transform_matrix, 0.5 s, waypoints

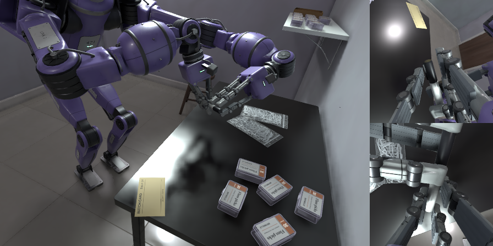R 673 95 97, 31 24 -92, -40 -85 -36, 14. L 741 69 131, -32 -82 -48, -53 -26 81, 29. Camera 1018 -471 455, -51 66 -56, 75 65 9
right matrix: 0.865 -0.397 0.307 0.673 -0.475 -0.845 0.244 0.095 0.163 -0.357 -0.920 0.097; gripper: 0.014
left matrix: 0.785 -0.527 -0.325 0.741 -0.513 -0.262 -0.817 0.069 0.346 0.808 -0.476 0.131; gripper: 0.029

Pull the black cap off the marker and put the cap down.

right matrix: 0.865 -0.397 0.308 0.673 -0.475 -0.845 0.244 0.094 0.163 -0.357 -0.920 0.097; gripper: 0.000
left matrix: 0.786 -0.527 -0.323 0.741 -0.513 -0.265 -0.816 0.069 0.345 0.808 -0.479 0.131; gripper: 0.013
